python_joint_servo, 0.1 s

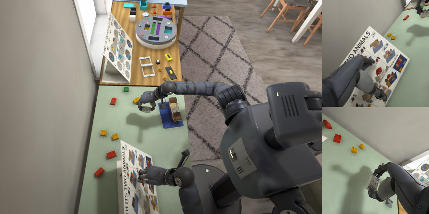R joints -29 39 33 126 36 -73 21, 365 -471 120, 0 0 -100, 94 -34 0, 42, tips 15 18 124, 23 76 125, 6 76 125, -10 41 57, -22 41 51. L joints 42 10 -57 121 24 -99 37, 420 -60 202, 0 0 -100, -82 57 0, 96, tips 15 12 123, 21 -106 124, 4 -106 125, -13 -107 122, -28 -104 102. Torso joints 740. Base. Camera 533 179 1159, -20 -52 -83, -96 25 8
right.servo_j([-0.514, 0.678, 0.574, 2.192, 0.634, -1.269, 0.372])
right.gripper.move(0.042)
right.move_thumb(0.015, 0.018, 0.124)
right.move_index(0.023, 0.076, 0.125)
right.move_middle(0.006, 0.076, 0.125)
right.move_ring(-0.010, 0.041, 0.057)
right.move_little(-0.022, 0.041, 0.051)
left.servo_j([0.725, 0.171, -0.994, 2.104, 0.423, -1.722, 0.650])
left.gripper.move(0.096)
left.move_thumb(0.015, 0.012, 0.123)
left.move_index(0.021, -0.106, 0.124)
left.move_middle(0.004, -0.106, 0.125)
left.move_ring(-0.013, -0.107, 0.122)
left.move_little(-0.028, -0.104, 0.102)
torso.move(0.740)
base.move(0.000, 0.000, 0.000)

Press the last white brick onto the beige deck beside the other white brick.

right.servo_j([-0.577, 0.659, 0.650, 2.236, 0.676, -1.282, 0.349])
right.gripper.move(0.028)
right.move_thumb(0.016, 0.036, 0.120)
right.move_index(0.023, 0.066, 0.123)
right.move_middle(0.006, 0.066, 0.122)
right.move_ring(-0.011, 0.042, 0.056)
right.move_little(-0.021, 0.041, 0.051)
left.servo_j([0.726, 0.171, -0.994, 2.103, 0.422, -1.721, 0.650])
